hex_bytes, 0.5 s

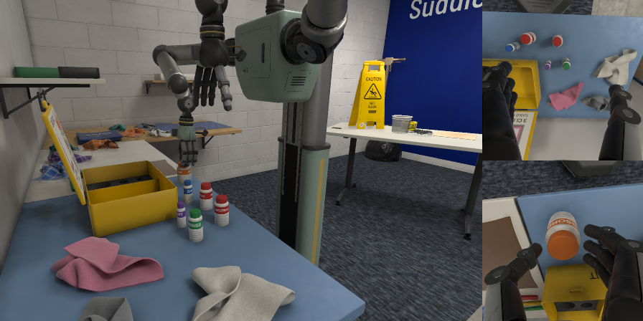R -234 316 1099, -8 100 -5, 52 0 -86, 57, tips 0 -38 145, 23 37 146, 0 37 146, -23 37 146. L -68 50 710, 1 100 0, 49 -1 -87, 126, tips 0 76 145, 23 -74 147, 0 -74 147, -23 -74 147. Base. Camera 412, 0 28 96, 100 -1 0

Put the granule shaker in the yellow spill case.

800800800800800800A448008597FD8007AA7FF8007AA7FF8007AA7FF800800800800800800000800800800800800800800800800800800800800800800
